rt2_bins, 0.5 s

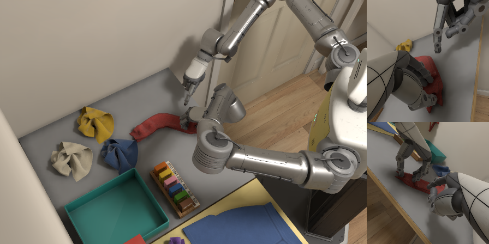R 614 -116 46, 7 20 -98, 33 92 21, 0, tips 27 86 101, 32 119 131, 5 44 71, -10 41 63. L 573 16 21, 16 1 -99, -99 -2 -16, 27, tips 15 -29 135, 25 -72 136, 7 -73 136, -11 -74 131. Base. Camera 452 919 1504, 9 -52 -85, -96 -26 6

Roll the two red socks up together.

0 128 128 128 128 128 128 255 128 128 128 128 128 128 128 128 128 128 128 128 129 128 125 128 128 128 187 128 128 128 128 128 128 128 128 128 128 128 128 128 128 128
